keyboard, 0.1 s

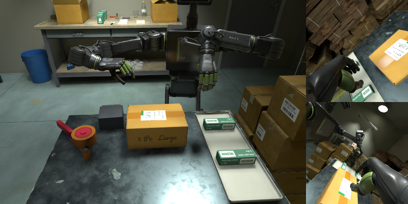R -112 399 837, 52 85 3, 85 -52 4, 21, tips 15 22 125, 15 72 126, 6 44 74, -10 40 66, -21 39 59. L 212 432 833, -1 100 1, 8 -1 100, 29, tips 15 -25 124, 21 -69 125, 4 -69 125, -13 -70 121, -27 -72 109. Base. Camera 680, 0 53 85, 100 0 0

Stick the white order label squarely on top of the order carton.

esc
